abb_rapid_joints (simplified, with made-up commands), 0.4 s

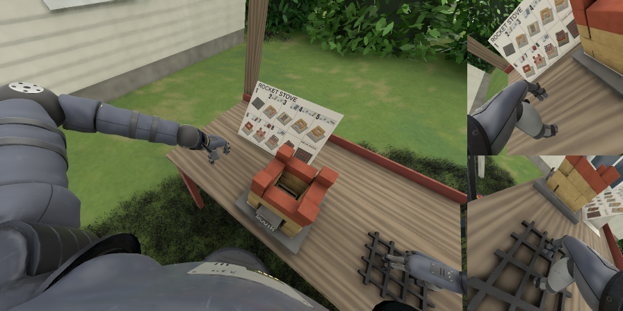R joints 97 105 -143 89 141 -47 -116, 237 -523 815, 1 -1 -100, 46 89 -1, 53, tips 15 13 125, 23 82 125, 6 82 125, -10 41 62, -21 40 56. L joints 95 49 -125 115 42 -36 63, 502 159 924, 0 0 -100, -86 51 1, 61, tips 15 -8 124, 23 -85 125, 6 -85 126, -10 -40 66, -22 -39 59. Torso joints 762. Base. Camera 123 15 1465, 59 12 -80, 21 -98 0
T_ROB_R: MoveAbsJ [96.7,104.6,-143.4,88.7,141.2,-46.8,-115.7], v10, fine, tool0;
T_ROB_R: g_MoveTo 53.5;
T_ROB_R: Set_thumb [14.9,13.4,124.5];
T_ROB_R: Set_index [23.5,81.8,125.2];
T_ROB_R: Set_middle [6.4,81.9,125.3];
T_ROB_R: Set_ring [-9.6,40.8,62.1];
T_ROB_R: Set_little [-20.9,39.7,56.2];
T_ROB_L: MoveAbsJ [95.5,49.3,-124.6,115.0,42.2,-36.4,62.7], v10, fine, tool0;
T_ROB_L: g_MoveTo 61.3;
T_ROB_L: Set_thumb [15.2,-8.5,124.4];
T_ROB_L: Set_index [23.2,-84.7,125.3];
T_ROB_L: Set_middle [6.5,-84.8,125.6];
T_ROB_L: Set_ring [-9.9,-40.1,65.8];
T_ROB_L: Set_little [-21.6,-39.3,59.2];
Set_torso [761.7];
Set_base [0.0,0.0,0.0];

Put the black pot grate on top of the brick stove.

T_ROB_R: MoveAbsJ [91.0,109.1,-131.4,94.3,134.0,-50.2,-108.1], v150, fine, tool0;
T_ROB_R: g_MoveTo 38.9;
T_ROB_R: Set_thumb [19.0,55.6,111.7];
T_ROB_R: Set_index [22.4,58.0,121.3];
T_ROB_R: Set_middle [5.8,58.0,118.7];
T_ROB_R: Set_ring [-10.1,41.7,58.2];
T_ROB_R: Set_little [-21.2,40.7,53.3];
T_ROB_L: MoveAbsJ [95.5,49.8,-124.7,115.2,42.0,-36.1,62.5], v10, fine, tool0;
T_ROB_L: g_MoveTo 61.5;
T_ROB_L: Set_thumb [15.3,-8.3,124.4];
T_ROB_L: Set_ring [-9.9,-40.0,65.8];
T_ROB_L: Set_little [-21.3,-39.3,58.6];
